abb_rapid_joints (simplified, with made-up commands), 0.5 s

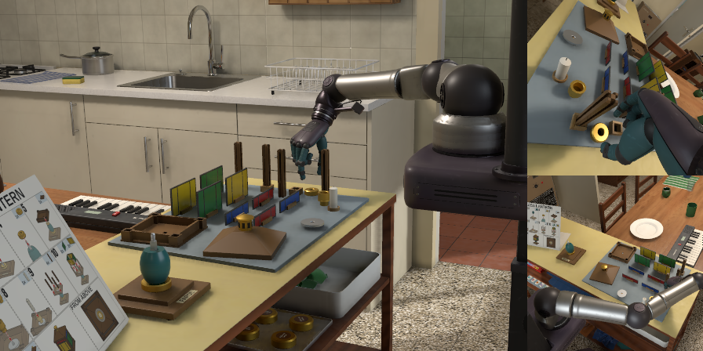R joints 67 94 82 44 -49 84 -97, 547 -341 928, 0 0 -100, 35 94 0, 30, tips 15 16 124, 15 78 125, 6 44 75, -10 41 66, -21 39 59. Torso joints 794. Base. Camera -281 1506 1460, 45 -86 -26, -89 -46 -3
MoveAbsJ [66.5,93.7,81.8,44.1,-49.3,84.5,-96.6], v10, fine, tool0;
g_MoveTo 30.5;
Set_thumb [14.9,15.5,124.3];
Set_index [14.8,78.4,125.3];
Set_middle [6.5,43.6,74.6];
Set_ring [-9.9,40.7,65.6];
Set_little [-21.3,38.8,59.4];
Set_torso [793.9];
Set_base [0.0,0.0,0.0];

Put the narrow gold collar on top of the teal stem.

MoveAbsJ [65.9,96.1,82.8,42.6,-51.5,84.2,-97.7], v50, fine, tool0;
g_MoveTo 30.4;
Set_thumb [15.0,15.6,124.3];
Set_index [14.8,79.0,124.8];
Set_middle [5.7,43.3,74.5];
Set_ring [-9.9,40.8,65.8];
Set_little [-20.9,38.7,59.1];
Set_base [-0.2,-0.2,0.0];
